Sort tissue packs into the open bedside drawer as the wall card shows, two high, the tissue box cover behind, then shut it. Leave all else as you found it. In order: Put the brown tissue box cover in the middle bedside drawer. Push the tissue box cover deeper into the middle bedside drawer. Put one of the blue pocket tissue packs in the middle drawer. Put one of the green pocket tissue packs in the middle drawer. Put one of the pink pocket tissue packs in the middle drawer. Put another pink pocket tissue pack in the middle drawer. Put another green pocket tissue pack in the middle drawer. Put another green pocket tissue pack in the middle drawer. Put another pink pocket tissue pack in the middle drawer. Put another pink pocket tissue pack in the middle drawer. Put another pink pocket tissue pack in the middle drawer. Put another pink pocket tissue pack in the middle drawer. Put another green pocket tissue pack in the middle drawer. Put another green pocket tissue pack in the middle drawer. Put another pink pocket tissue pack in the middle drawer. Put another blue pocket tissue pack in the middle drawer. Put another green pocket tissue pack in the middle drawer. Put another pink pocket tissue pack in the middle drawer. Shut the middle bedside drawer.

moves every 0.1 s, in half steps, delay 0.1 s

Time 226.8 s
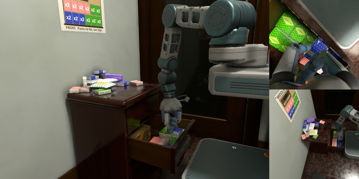C514 R543608474509599487445494417037t500473659i477500597m500529658r515500629e544473468

R500562500
R500546500
R500532500
R500516500
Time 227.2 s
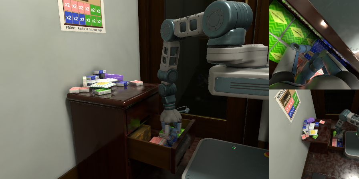C514 R543621474509599488445495417037t500473659i477500597m500529658r515500629e543486470

hold
R500500500
hold
hold
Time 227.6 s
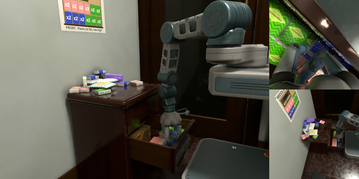C514 R543623474509599488445495417037t500473659i477500597m500529658r515500629e543488470

Rt500493499m500508499
Rt500487499
Rm500508500
Rt500492500m500507500
Rt500497500
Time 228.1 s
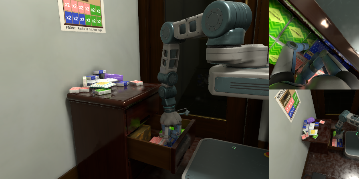C514 R543623474509599488445495417054t500462658i477500597m500536657r515500629e543488470

Rm500504500
hold
hold
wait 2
R502498500495500505500
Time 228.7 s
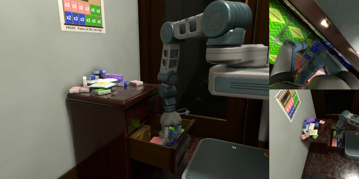C514 R543623474509599488445495417063t500460658i477500597m500541658r515500629e543488470

R502496498489500509500
R502492498482500514500
R502490496480498518500
R502490496480498518500
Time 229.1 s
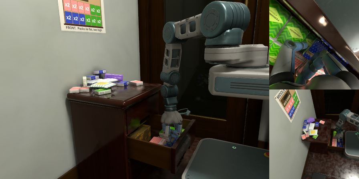C514 R543622474503598481445486417063t500460658i477500597m500541658r515500629e547488474

R499494492484500514500
R490498483
R483498470e492500483
R482500470
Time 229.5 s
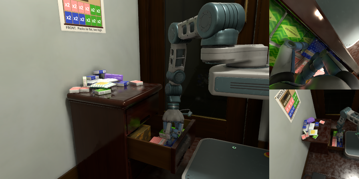C514 R542621472494595471448472419063t500459658i477500597m500541658r515500629e552488480

R487500478
R493500489
hold
hold
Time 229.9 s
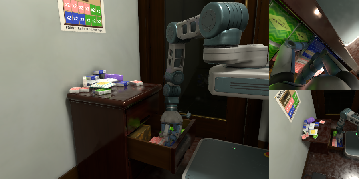C514 R540621467494595471448472419063t500459658i477500597m500541658r515500629e550488476

R500486502502498498500
R498470504506498497500
R497444506511502495500
R498420504511506495500
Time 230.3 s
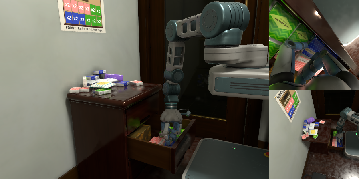C514 R539618467495596473448474418063t500459658i477500597m500541658r515500629e549484475

R498402504511508495500
R498396500508510497500e510400453
R492392499506512499500e514400447
R488392499504512500500e516406450
